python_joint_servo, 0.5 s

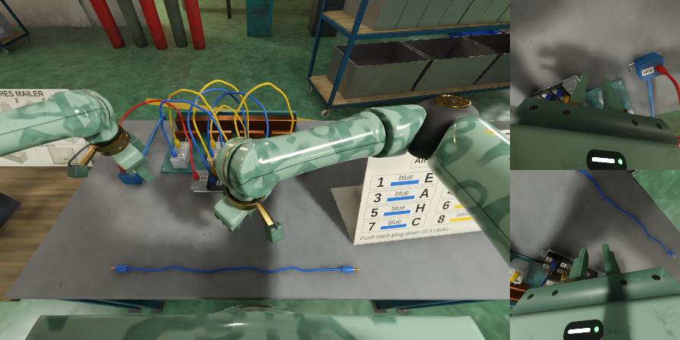R joints 87 11 -96 118 105 -100 91, 316 30 151, 8 10 -99, -74 67 1, 27. L joints 85 63 -89 112 109 -93 38, 443 300 150, 9 -6 -99, 63 78 1, 27. Torso joints 390. Base. Head 0 52. Camera 124 1 571, 62 0 -78, 0 -100 0
right.servo_j([1.521, 0.197, -1.671, 2.060, 1.827, -1.739, 1.585])
right.gripper.move(0.027)
left.servo_j([1.476, 1.105, -1.558, 1.948, 1.901, -1.627, 0.656])
left.gripper.move(0.027)
torso.move(0.390)
base.move(0.000, 0.000, 0.000)
head.move(0.001, 0.901)

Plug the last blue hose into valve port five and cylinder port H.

right.servo_j([1.604, 0.248, -1.828, 1.999, 2.260, -1.967, 1.260])
left.servo_j([1.572, 0.935, -1.782, 2.021, 2.132, -2.085, 0.763])
head.move(0.000, 0.900)
